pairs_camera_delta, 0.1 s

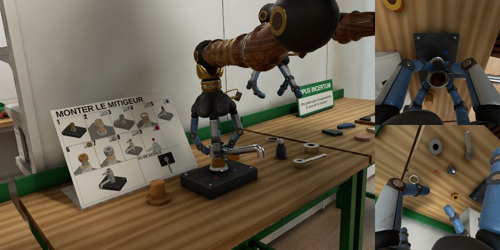R 312 -112 1219, 7 97 24, -91 16 -37, 58, tips 0 -39 169, 146 0 158, 0 39 170, -146 0 157. L 91 72 997, 11 97 21, 99 -8 -14, 44, tips 0 32 179, 30 0 177, -1 -31 177, -33 1 178. Base. Camera 427, -7 -97 -24

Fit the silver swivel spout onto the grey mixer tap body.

R: position x=+0 y=+0 z=+0 thumb thumb_x=+0 thumb_y=+0 thumb_z=+0 index index_x=+1 index_y=+0 index_z=+0 middle middle_x=+0 middle_y=+0 middle_z=+0 ring ring_x=+0 ring_y=+0 ring_z=+0 | L: position x=+1 y=+4 z=+1 rotation rx=+0.0 ry=+0.0 rz=-0.1 grip=-15 thumb thumb_x=+0 thumb_y=-22 thumb_z=-10 index index_x=-26 index_y=+0 index_z=-14 middle middle_x=+2 middle_y=+27 middle_z=-14 ring ring_x=+30 ring_y=-1 ring_z=-16 | base forward=+0 left=+0 turn_left=+0.0
